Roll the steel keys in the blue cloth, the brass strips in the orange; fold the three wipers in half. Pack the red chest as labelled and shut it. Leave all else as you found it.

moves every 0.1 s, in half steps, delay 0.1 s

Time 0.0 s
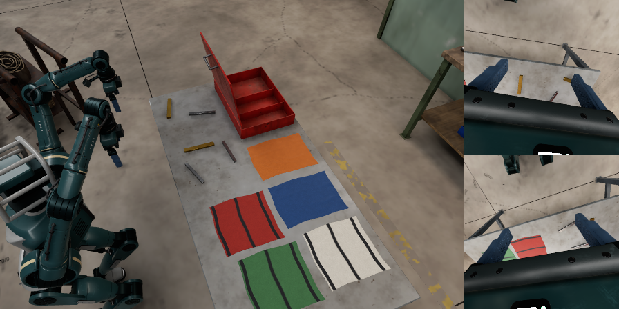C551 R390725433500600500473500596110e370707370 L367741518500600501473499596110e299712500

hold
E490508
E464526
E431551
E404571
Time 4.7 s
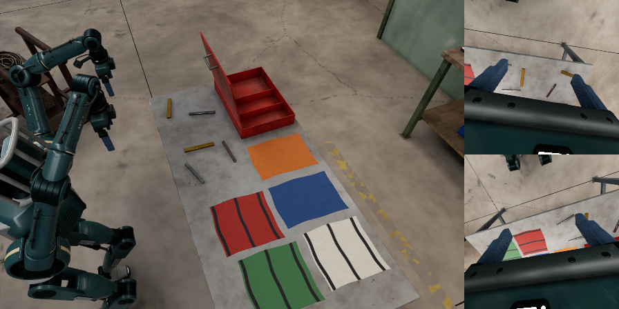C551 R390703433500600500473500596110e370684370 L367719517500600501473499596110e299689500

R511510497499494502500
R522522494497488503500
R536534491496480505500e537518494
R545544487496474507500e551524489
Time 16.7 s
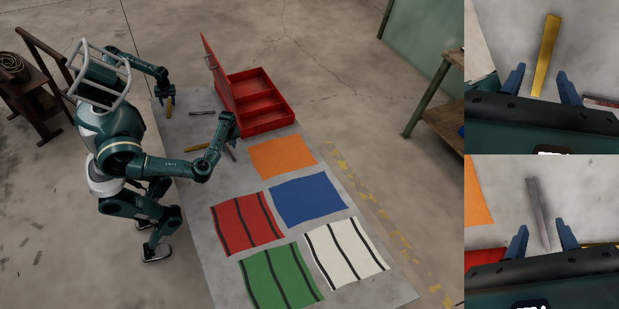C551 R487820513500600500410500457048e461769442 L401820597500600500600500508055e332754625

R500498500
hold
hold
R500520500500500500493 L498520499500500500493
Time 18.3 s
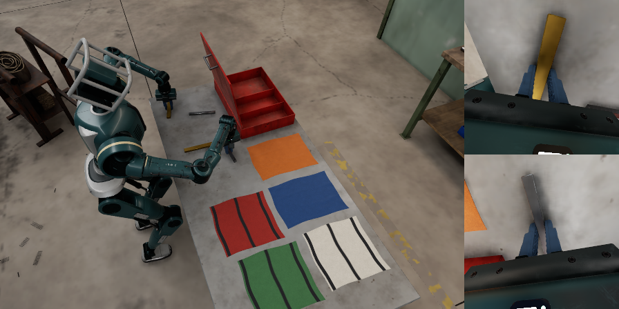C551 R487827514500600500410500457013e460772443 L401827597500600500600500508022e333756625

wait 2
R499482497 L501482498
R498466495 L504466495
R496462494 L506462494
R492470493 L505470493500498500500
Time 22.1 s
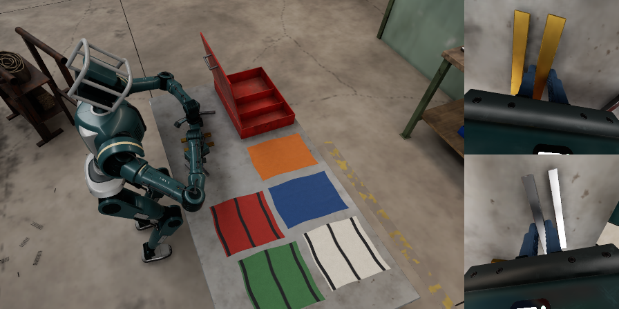C551 R451821485500600500422500438013e454772410 L446821531500600500473500596022e405776594

R494510498 L505510493
hold
hold
R500510500 L499510502
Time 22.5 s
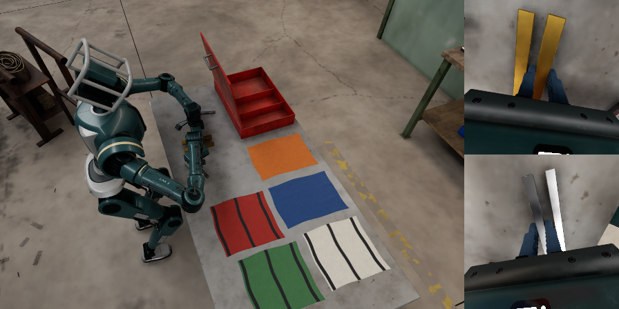C551 R451822485500600500422500438013e453773410 L446822531500600500473500596022e406777593

R500522500 L499522502
R500522500 L497522501
R500514500 L499514502
hold
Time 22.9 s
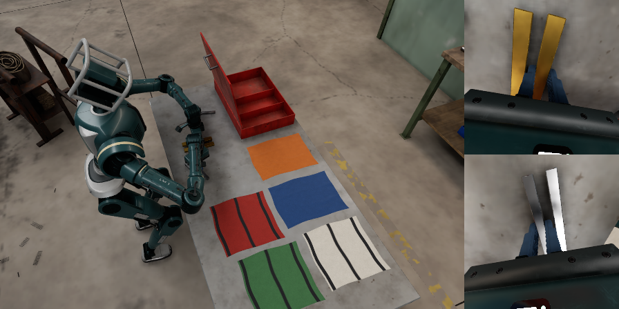C551 R451827485500600500422500438013e453774410 L446827531500600500473500596022e405779593

R500502500500498500510 L500502500500498500510
R500500500500498500509 L498500499500498500508
hold
hold
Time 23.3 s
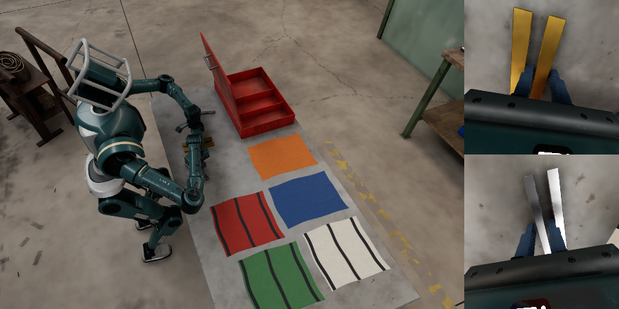C551 R451827485500600500422500437022e453774410 L446827531500600500472500596030e405779593

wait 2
R500482500 L500480500
R500464500 L500462500
R500460500 L500460500
R501468498500504500507 L500470500500502500503
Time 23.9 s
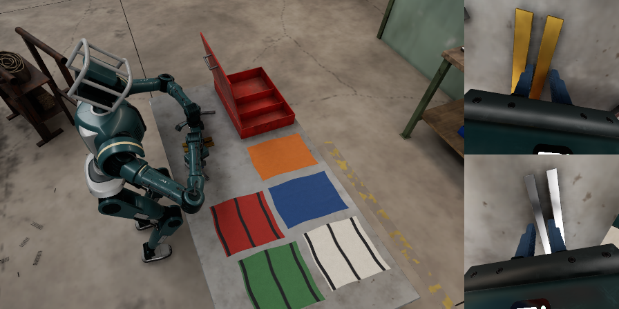C551 R451821485500600500422500437022e454772410 L446821531500600500472500596030e406777594

R501476492500514500500 L500482506499504502500
R502484482500524500512 L500492517500506500500
R503488467500530500500 L499496532500506500500
R505488455500530500508 L500498542500506500503
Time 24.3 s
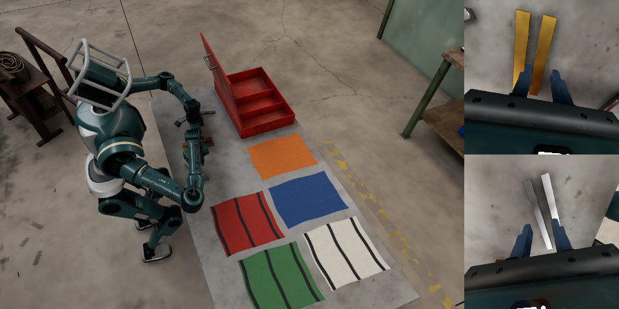C551 R451817481500600500413500450036e452770406 L446818535500600500476500597033e404775596

R508488441500530500500 L500498555500506500500
R508490429499530502507 L499498563500508500500
R509490420499530502500 L499498570500508500500
R510492417500530500507 L501498577500506500504e460482541
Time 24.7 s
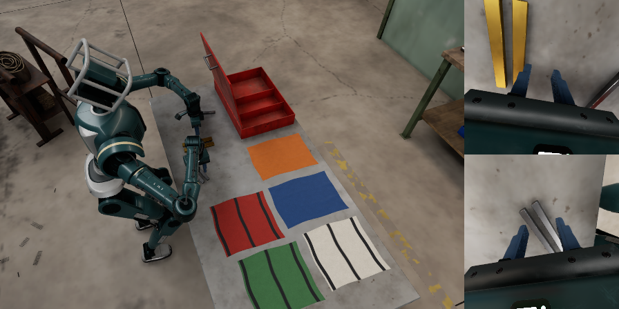C551 R453814468500600500405500469051e444766391 L446818547500600500481500598036e397773605

R511492415500530500500 L500500578500506500500
R511492415498530499508 L502500579502506501500
R510494417498530499500 L502498577502508501500
R509494420500530500507 L503498575500508500504
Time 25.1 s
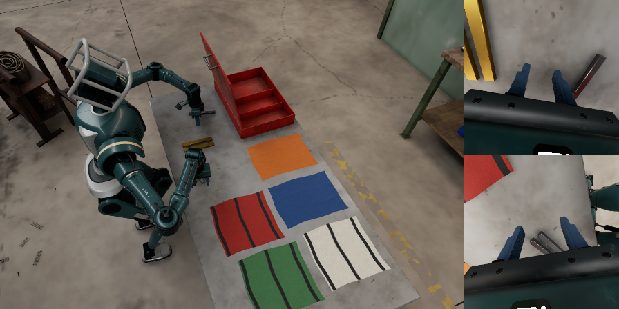C551 R455813449500600500400500492066e429757377 L446817564500600500485500599040e388770613

R508494429500530500500 L504500567500506500500
R507496437500530500507 L505500559500506500500
R505496449500530500500 L506500549500506500500
R505496462500528500500 L508500539500506500500
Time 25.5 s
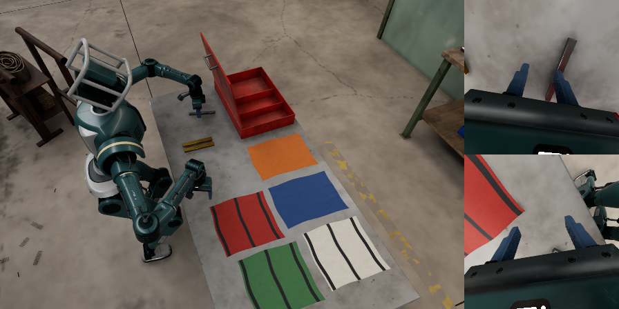C551 R457812433500600501402500518080e416750369 L447817579500600500491500600044e382769616

R503496473498522499500 L509504529
R502498484498516499500 L510510520503502499500
R500498489500512500500 L510516514
R501498492499510502500 L509518510500500500500
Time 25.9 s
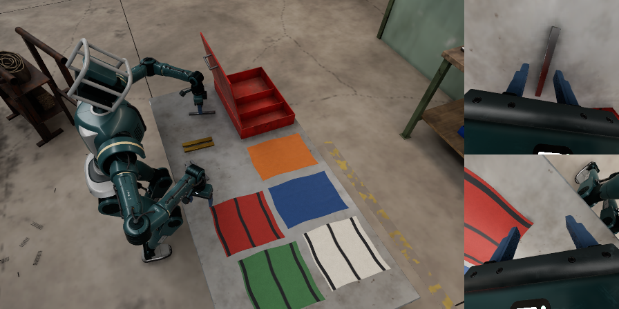C551 R457811429500600500405500531080e413748368 L449819584500600500493500600044e382769617

L506512506
R501500498500502500500
L500500500
hold
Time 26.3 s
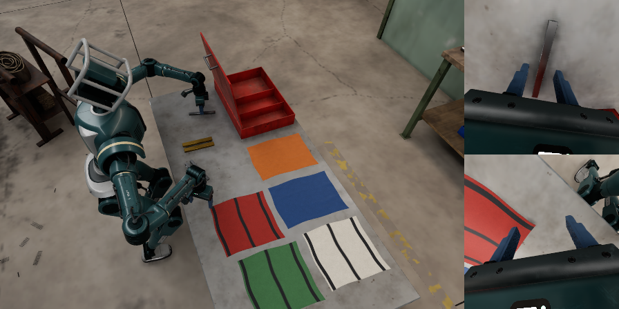C551 R458811428500600500406500534080e413748368 L450821585500600500493500600044e382769616

L500504500500500500496
L500518500
L502530501500500500494
L503528499
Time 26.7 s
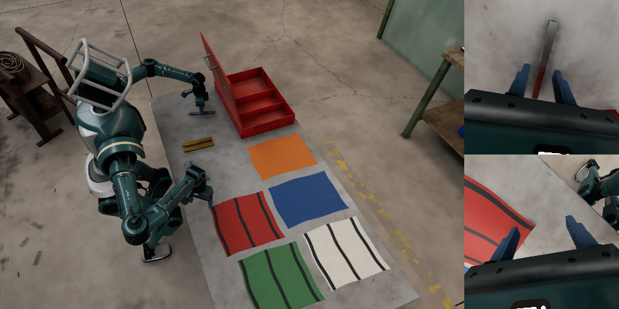C551 R458811428500600500406500534080e413748368 L450824585500600500493500600034e382771616

L503520499
hold
L500502500
L500500500500500500466
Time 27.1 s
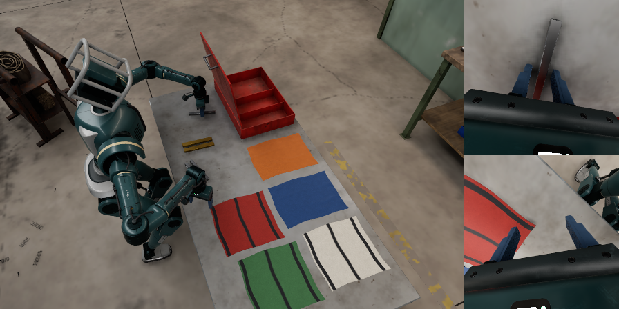C551 R458811428500600500406500534080e413748368 L450827585500600500493500600034e382772615

hold
hold
hold
hold
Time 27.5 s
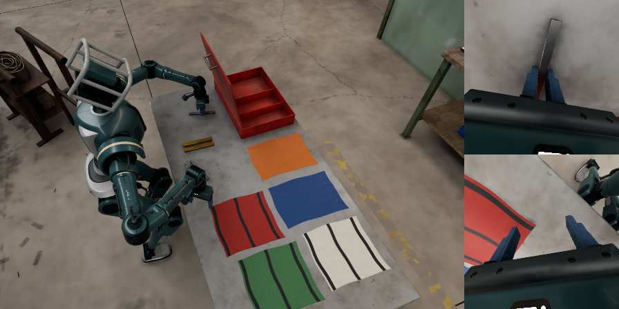C551 R458811428500600500406500534080e413748368 L450827585500600500493500600014e382772615

hold
L499482497
L498468495e502480505
L498466493
L497472490500502500500
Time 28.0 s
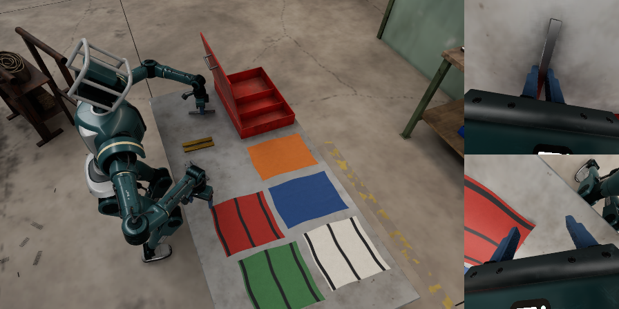C551 R458811428500600500406500534080e413748368 L450823584500600500493500600013e382769616

L498482482500510500500
L499492474500518500500
L501496462500522500500
L503496450500522500500
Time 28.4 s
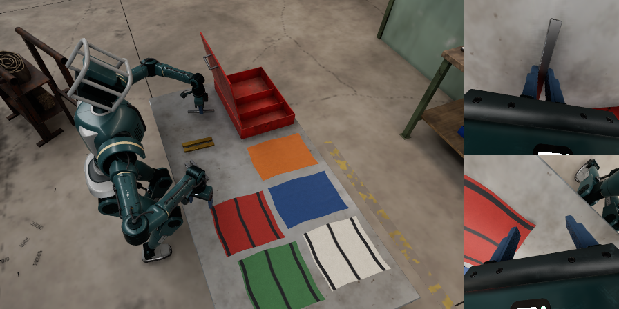C551 R458811428500600500406500534080e413748368 L449820580500600500503500600013e384769615

L505496438500522500500
L507496426500524500500
L508496418500524500500
L507498413500522500500
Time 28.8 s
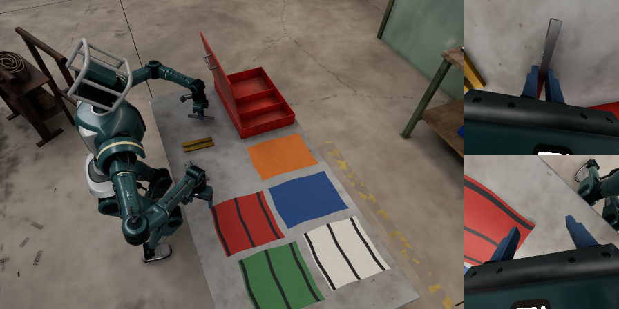C551 R458811428500600500406500534080e413748368 L451819563500600500523500597013e393770609

L507498407500522500500
L509496401498522499500
L510496400498522499500e553500445
L509498397500522500500
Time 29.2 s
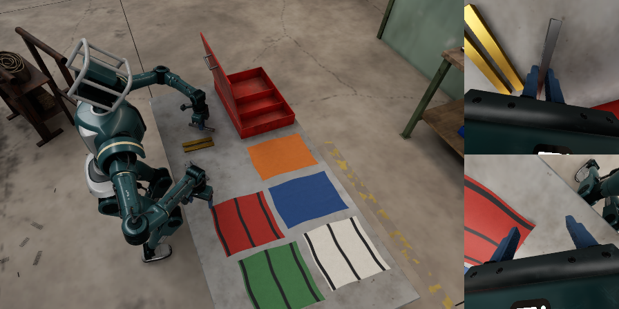C551 R458811428500600500406500534080e413748368 L453819544500600500537500593013e404772598

L509498397500522500500
L510498400500524500500
L509498403498524499500
L507496407498522499500
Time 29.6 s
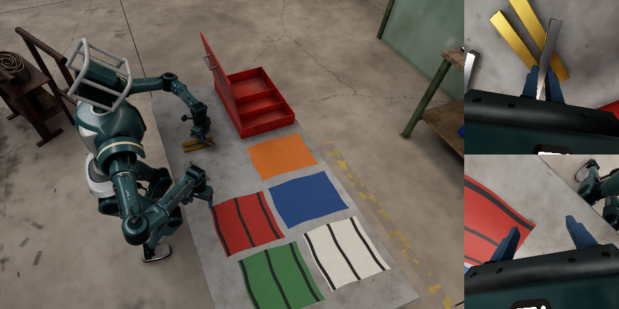C551 R458811428500600500406500534080e413748368 L455819522499600500553500585013e415772582

L507496413501522498500
L507498420501522498500
L506500428498522499500
L507498439498522499500
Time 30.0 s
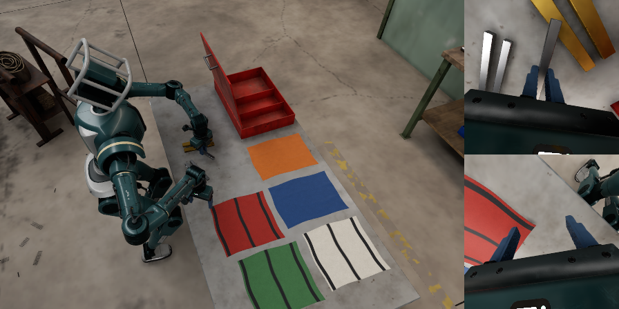C551 R458811428500600500406500534080e413748368 L456819501500600500568500573013e421771566

L504498453500522500500
L501498462500522500500e509488467
L499502472500514500500
L500508481
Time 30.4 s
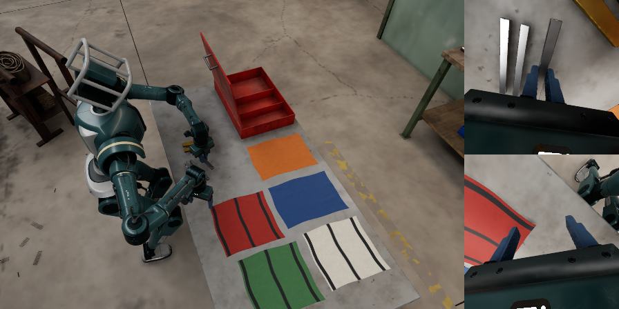C551 R458811428500600500406500534080e413748368 L457819492500600500578500562013e423770558

L499512485
L500514489
L500510494
hold
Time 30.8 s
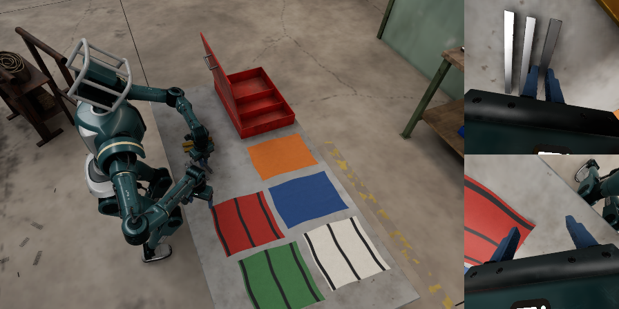C551 R458811428500600500406500534080e413748368 L457822490500600500578500562013e423771556

hold
hold
L501512503
L501524503
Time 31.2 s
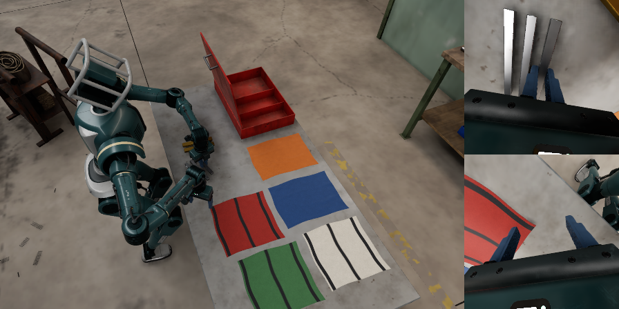C551 R458811428500600500406500534080e413748368 L457824490500600500578500562013e422772556

L501522503
L501514503
hold
L500502500500500500510
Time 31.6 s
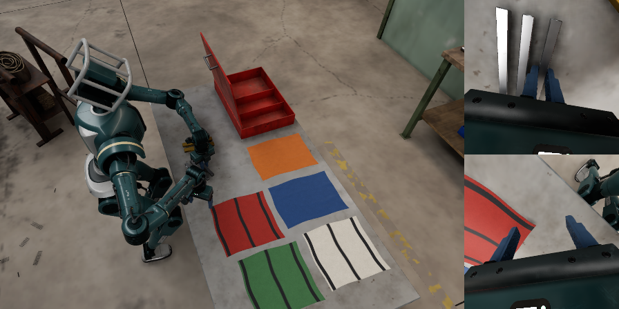C551 R458811428500600500406500534080e413748368 L457827490500600500578500562013e422773556

L501500498500500500509
hold
hold
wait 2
L500482500
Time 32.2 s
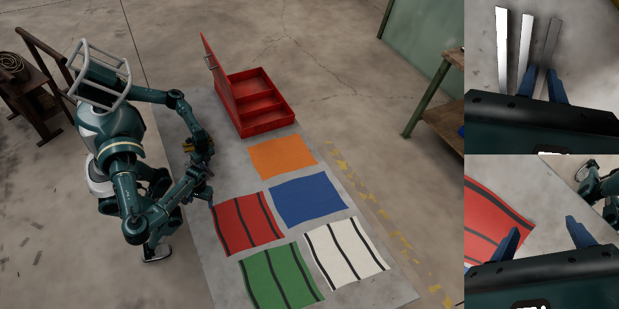C551 R458811428500600500406500534080e413748368 L457827490500600500578500563022e422773556

L500466500500500500514
L498474499
L494490498500500500526
L490496492
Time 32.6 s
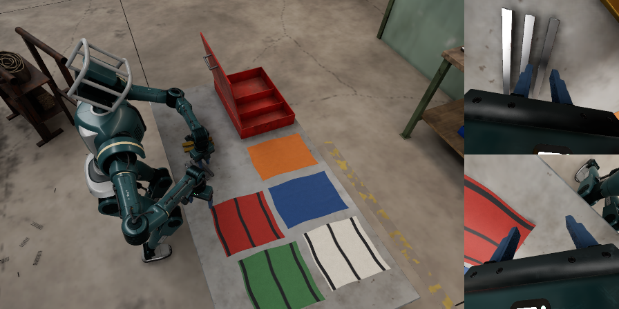C551 R458811428500600500406500534080e413748368 L457822490500600500578500562044e422771556

L487498489500500500523
L485498488
L485498488500500500521
L485498488
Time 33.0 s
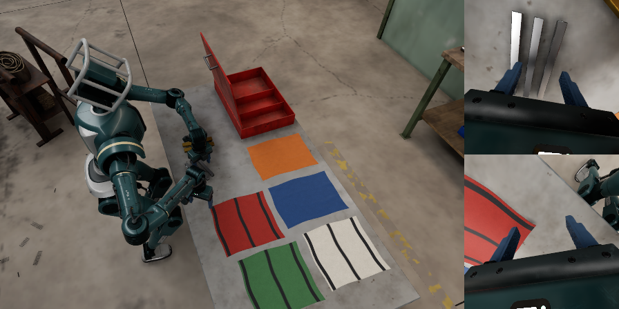C551 R458811428500600500406500534080e413748368 L454821488500600500578500562071e422772555

L485500488500500500520
L490500492
L493502495
L497506497
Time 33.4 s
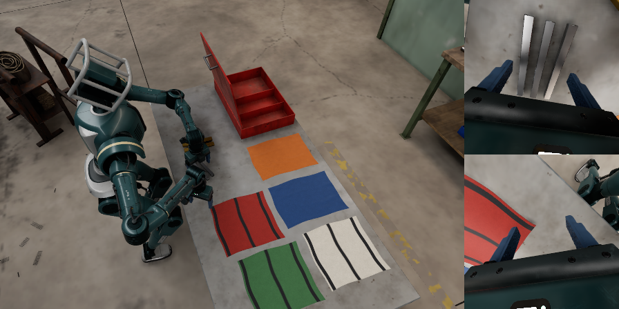C551 R458811428500600500406500534080e413748368 L452821486500600500578500563096e422772554

L499512497
L500518500
L500520500
L502520501
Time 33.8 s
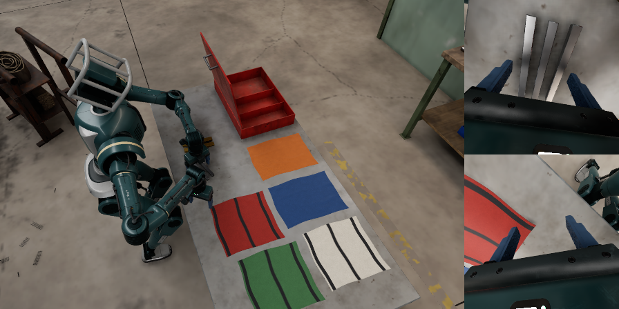C551 R458811428500600500406500534080e413748368 L451825486500600500578500563096e422774554

L500516500
L500508500
hold
L500500500
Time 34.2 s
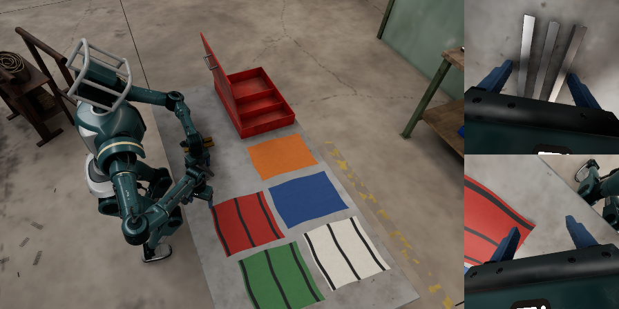C551 R458811428500600500406500534080e413748368 L451827486500600500578500563096e422775554

L500500500500500500491
hold
hold
hold
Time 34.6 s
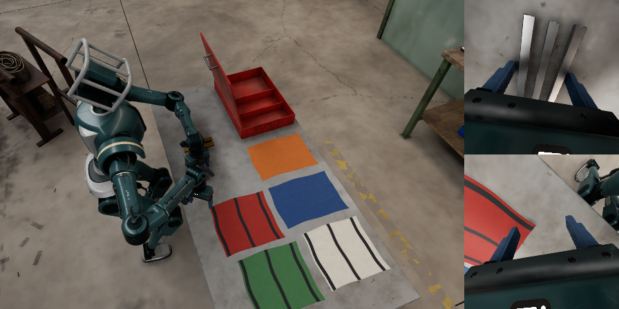C551 R458811428500600500406500534080e413748368 L451827486500600500578500563087e421775554

L500500500500500500491
hold
L500500500500500500491
hold
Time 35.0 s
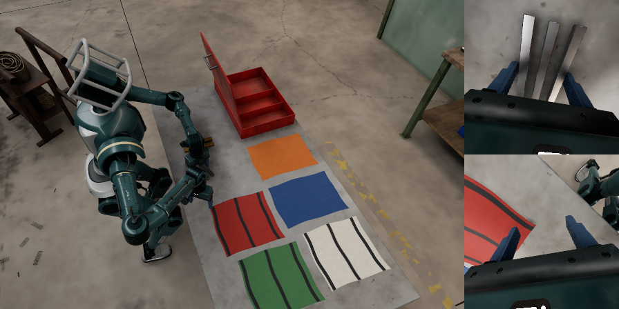C551 R458811428500600500406500534080e413748368 L451827486500600500578500563069e421775554

hold
L500500500500500500491
hold
hold
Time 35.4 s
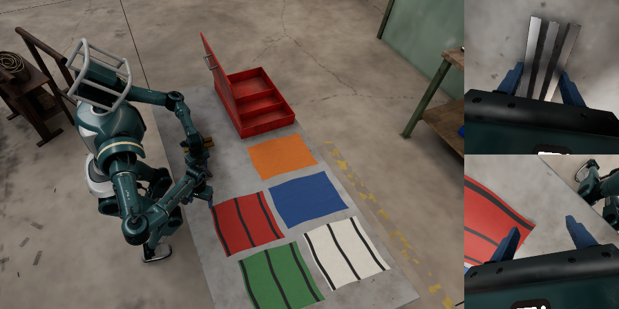C551 R458811428500600500406500534080e413748368 L451827486500600500578500563060e421775554

hold
L500500500500500500460
L500500500500500500460
L500500500500500500460
L500500500500500500460
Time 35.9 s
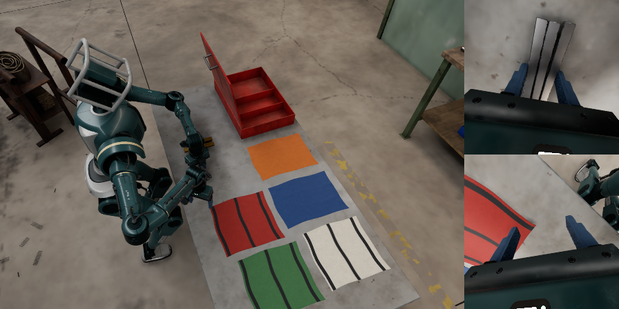C551 R458811428500600500406500534080e413748368 L451827486500600500578500563042e422775554

L500500500500500500460
L500500500500500500460
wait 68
L500498500
L500496500
L500492500
L500488500
L500484500
L500480500
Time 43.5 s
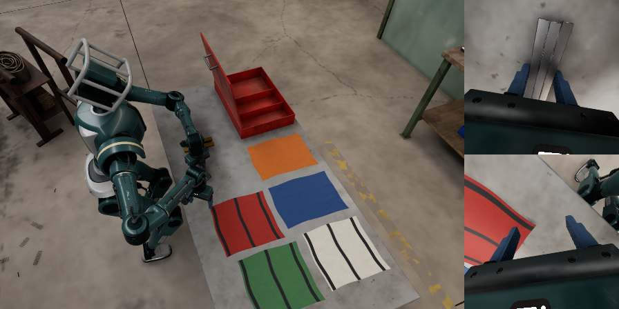C551 R458811428500600500406500534080e413748368 L451826486500600500578500563041e422774554

L499476504e504484506
L497474508e505482510
L497474514
R499500502 L495478520
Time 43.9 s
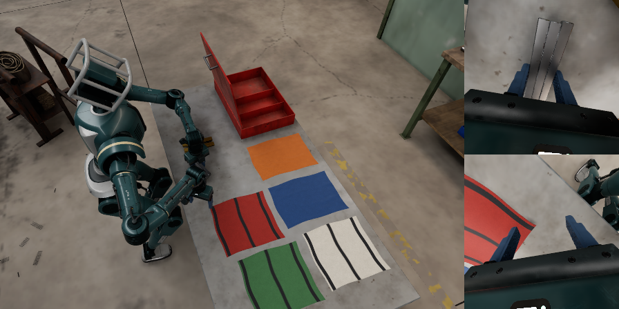C551 R458811428500600500406500534080e413748368 L451821487500600500578500562041e422772556

R499500508500508500500 L492484529500498500500
R498500516500518500500 L488490534500494500500
R496500528500522500500 L484492545500492500500
R496500541500524500503 L478494556500494500500
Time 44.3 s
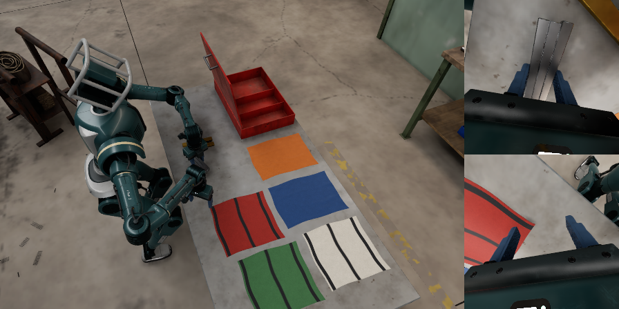C551 R457811432500600500410500544080e416750369 L448819495500600500576500565041e421772564

R495500556500524500500 L474494567500494500500
R493500568501522498500 L472494575501492503500
R492502576501522498500e566530542 L468494580501492503500
R492502584500522500500 L466494585500494500500
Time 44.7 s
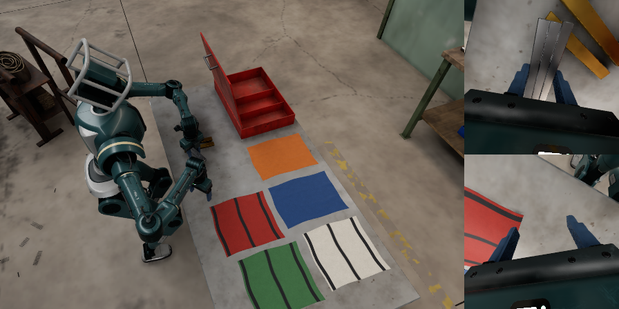C551 R456811446500600500419500559083e428756376 L442819511500600500572500569041e415773580

R491500590500522500500 L463496593500494500500
R489502596500522500500 L462496597500494500500
R490502600500522500500 L460494596500494500500e437488584
R489502602500522500500 L460494596502492501500e428486583
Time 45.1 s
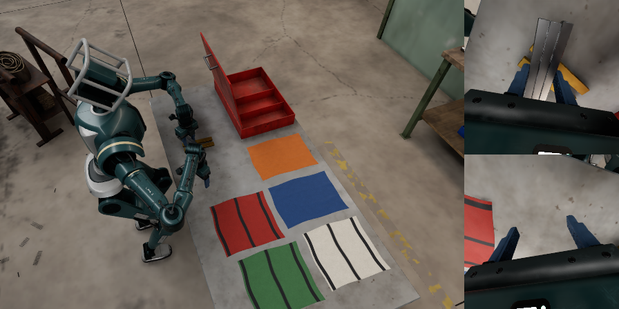C551 R454811464500600500429500570083e445765393 L435818529501600500569500572041e402773600

R489502604500524500500 L462496595501492503500e422486576
R489504604501524498500 L463496593499494502500e417484568
R489504602503522499500 L464496591500494500500e412480562
R491504599502522501503 L464496585502492501500
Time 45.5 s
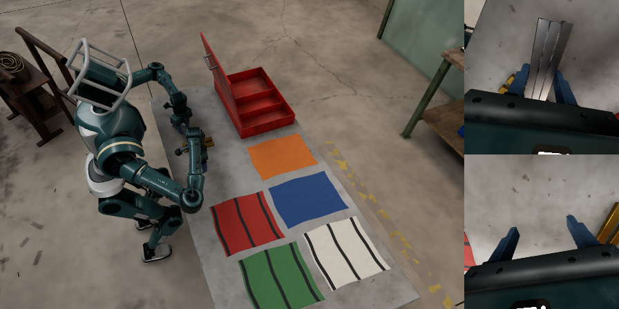C551 R452812490500600500444500583083e456771416 L425818553500600500565500576041e384769615

R488504593500522500500e527494597 L466496577502492501500
R490504590501522498500e523482586 L471494570500494500500
R490504581503522499500e513490579 L474494561500494500500
R492504571502522501500 L478494551500492500500
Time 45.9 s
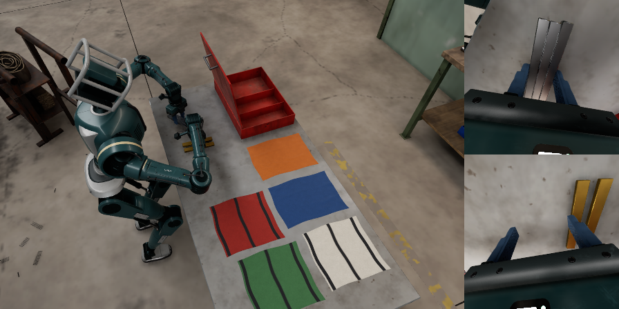C551 R449813510500600500459500591086e461770436 L418818569500600500561500579041e367765623

R493504561500522500500 L482494538500492500500
R494506553501520498500 L486494527500494500500
R495512543503512499500 L492496516
R495518532502504501500 L495496509
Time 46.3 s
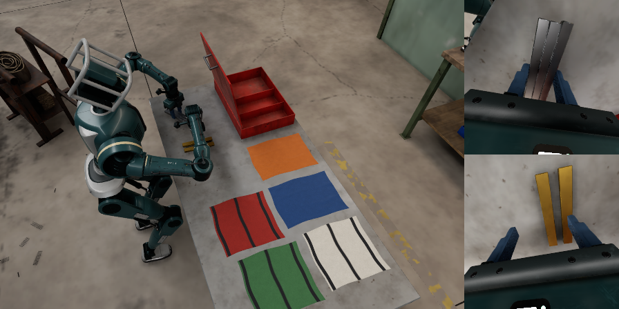C551 R448815522500600500472500596086e460771448 L415818575500600500557500582041e359763625

R495524526 L496494505
R496526524 L497494503
R497518514
hold
